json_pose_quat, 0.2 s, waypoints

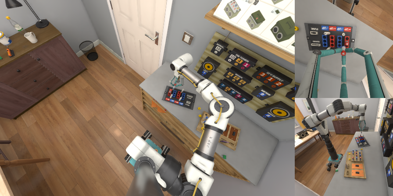R 596 176 163, -3 -1 -100, 13 99 -1, 12, tips 0 -13 198, 9 5 199, -11 6 199. Base. Camera 51 36 1045, 31 26 -92, 63 -77 0
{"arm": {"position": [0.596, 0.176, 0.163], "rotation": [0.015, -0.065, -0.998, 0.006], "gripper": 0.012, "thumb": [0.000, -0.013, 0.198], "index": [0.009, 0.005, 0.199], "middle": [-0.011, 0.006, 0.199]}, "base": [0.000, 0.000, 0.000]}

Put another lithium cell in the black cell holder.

{"arm": {"position": [0.599, 0.198, 0.125], "rotation": [0.012, -0.087, -0.996, 0.002], "gripper": 0.000, "thumb": [0.000, -0.002, 0.194], "index": [-0.006, -0.004, 0.192], "middle": [0.005, -0.004, 0.192]}}
